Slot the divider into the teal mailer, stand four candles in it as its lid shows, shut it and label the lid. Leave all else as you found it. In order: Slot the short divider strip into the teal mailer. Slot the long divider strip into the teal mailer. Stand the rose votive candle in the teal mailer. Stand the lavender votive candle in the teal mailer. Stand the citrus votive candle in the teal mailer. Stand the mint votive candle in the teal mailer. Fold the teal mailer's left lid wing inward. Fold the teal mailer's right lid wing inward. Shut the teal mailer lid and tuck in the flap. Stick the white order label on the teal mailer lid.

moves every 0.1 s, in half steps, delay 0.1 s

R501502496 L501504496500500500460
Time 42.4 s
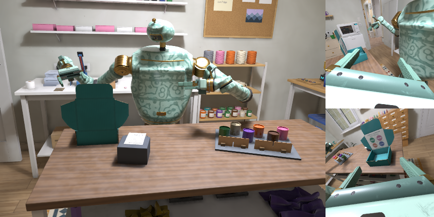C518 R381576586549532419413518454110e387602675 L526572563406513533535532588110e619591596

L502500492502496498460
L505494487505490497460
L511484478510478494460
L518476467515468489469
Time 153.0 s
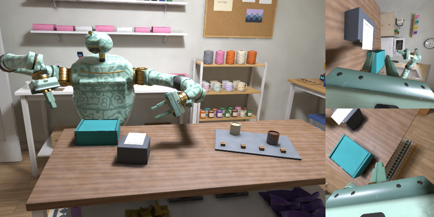C518 R384588509540587470439501420000e306550567 L492593510413535465458410514032e528577598

L496526491542480532500
L496536491542480532500
L494550488542480530500
L489560487537482527500
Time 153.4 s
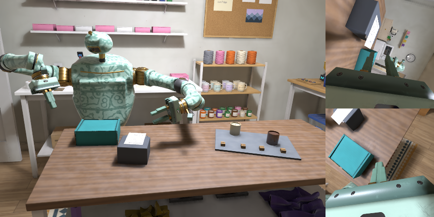C518 R384588509540587470439501420000e306550567 L490599509411526461480404480032e529581599

L481564483530486523500e509522514
L474552480519490515500
L468538477511494507500
L466524476
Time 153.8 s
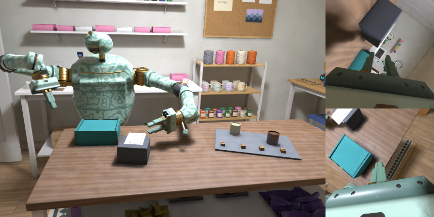C518 R384588509540587470439501420000e306550567 L485610507412522458497408460032e528587599

L468512478
L477506483500500500500
L487504487500500500497
L496504491
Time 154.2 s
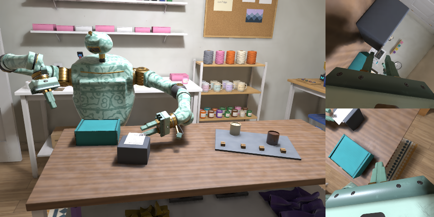C518 R384587509540587470439501420000e306550567 L479612504412521458497409459032e525589596

L499504494500500500497
hold
L501504496500500500497
hold
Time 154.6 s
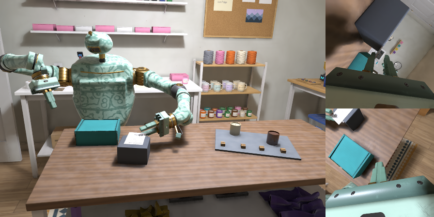C518 R384588509540587470439501420000e306550567 L478612503412521457497409459022e525589595

L503504495500500500497
hold
L501506494500500500497
hold
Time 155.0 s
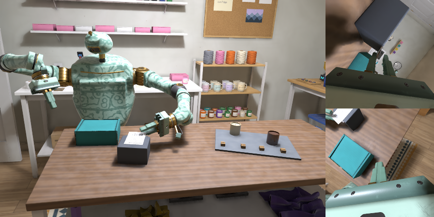C518 R384588509540587470439501420000e306550567 L478612503412521457497409460016e525589596

L501504496500500500497
hold
L503504495502500500497
hold
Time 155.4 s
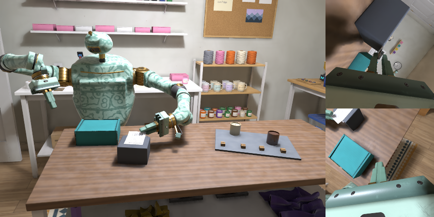C518 R384587509540587470439501420000e306550567 L478612503412521457497409460010e525589596

L503504495500502500497
hold
L501504494500500500497
hold
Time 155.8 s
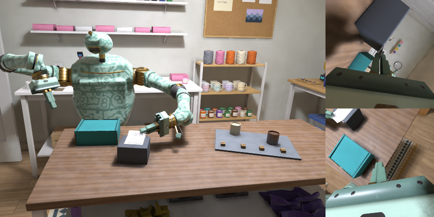C518 R384588509540587470439501420000e306550567 L478611503412521458497409460000e525589595

hold
hold
L501502496
L501496496
L501482496
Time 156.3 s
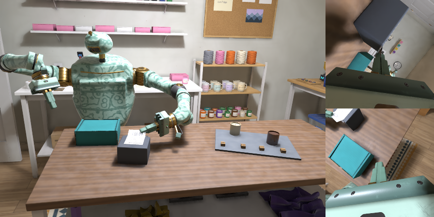C518 R384588509540587470439501420000e306550567 L478611503412521457498409460000e525589595

L503470497
L502460498
L503456497
L497454497
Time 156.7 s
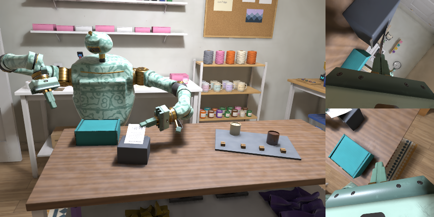C518 R384587509540587470439501420000e306550567 L478603503412521458497409459000e526586596

L488456499
L470462504
L451472508500498500500
L433482514500496500500
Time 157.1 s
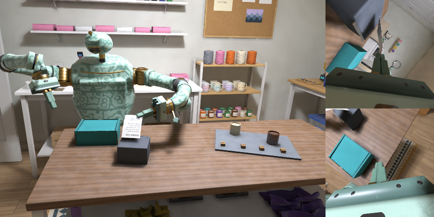C518 R384587509540587470439501420000e306550567 L473594505412522457497409459000e527581597

L424488518
L420494519500498500500
L418498519500496500500
L416500518
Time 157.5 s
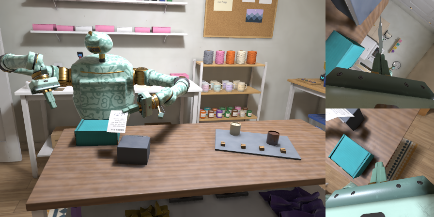C518 R384588509540587470439501420000e306550567 L457591509413522455498409459000e529579599

L418502520500498502500e500476500
L418508519500498500500
L418510519500498500500
L418512519500496500500
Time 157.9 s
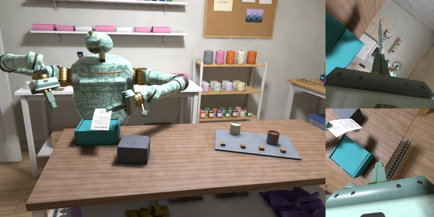C518 R384588509540587470439501420000e306550567 L438591514414522453499409459000e527576597

L420514519
L422518519502498500500
L431518515502498500500
L449514509500498500500
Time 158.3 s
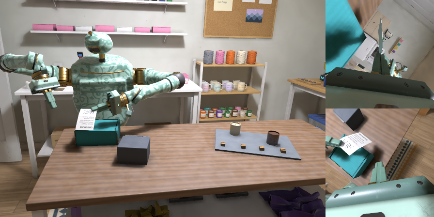C518 R384588509540587470439501420000e306550567 L421594519415522452500409459000e522572591

L468512505
L485506501
hold
hold
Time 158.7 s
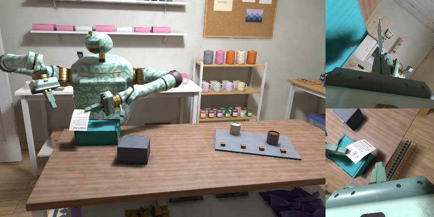C518 R384588509540587470439501420000e306550567 L414595520416522451500409459000e518569588

L501504496
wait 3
L498504498
hold
hold
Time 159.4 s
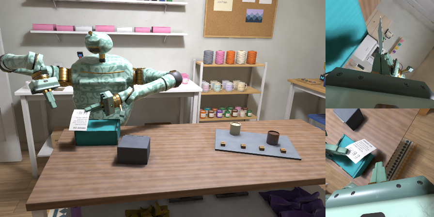C518 R384588509540587470439501420000e306550567 L414595520416522451500409459000e517569588

hold
B496502503
B487508510
B476515517
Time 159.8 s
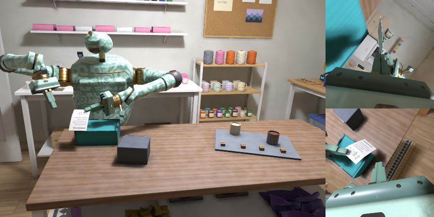C518 R385588509541587471440501420000e306550568 L415595521416522451500409459000e518569589

B470519521
B472517520
B484510512
hold
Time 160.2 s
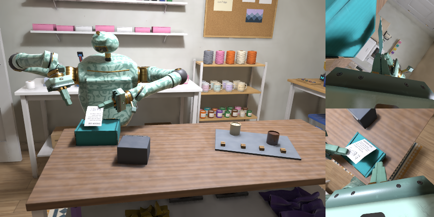C518 R399587522542587472444501417000e316550575 L428594535419522446503409459000e527569608

hold
hold
hold
hold
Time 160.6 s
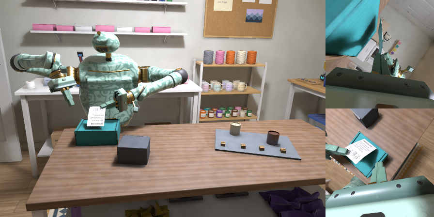C518 R399588522542587473445501417000e317550575 L429595535419522446503409459000e527569609

hold
hold
hold
R503504497 L502504498
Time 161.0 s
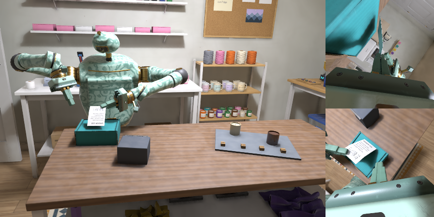C518 R400588522542587473445501417000e317550575 L429595536419522446503409459000e527569609

R512510492 L502512498
R527516490 L504520499500502500500
R546524486500502500500 L505528503
R564532481 L506536508
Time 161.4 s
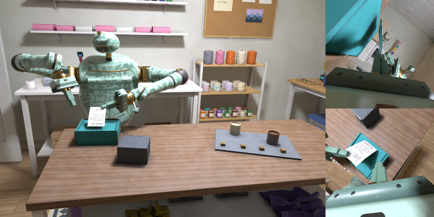C518 R402589521542587473445501417000e320550574 L429597536419522446503409459000e528571610

R573538477500504502500 L504540509
R573542477 L502542509
R567546482 L502538509
R558546486 L500532508
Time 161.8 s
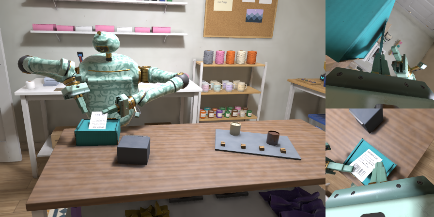C518 R417596518541587472443500418000e332552567 L430604539419522446503409459000e529577611

R547548490 L499522504
R538548494 L500516500
R526544495
R515538495
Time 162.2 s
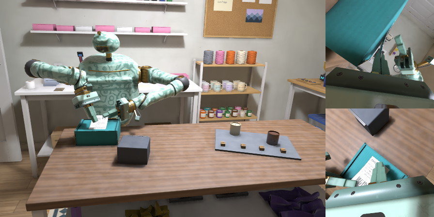C518 R427606516541587472443500418000e341556563 L430609540419522446503409459000e530581611

R505532495
R501526496
R500518498
R501516496500502500500
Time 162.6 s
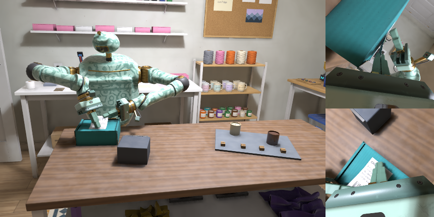C518 R429612516541587471443500418000e343559562 L430609540419522446503409459000e530581611

R501516496 L500506498500502500500
hold
hold
hold
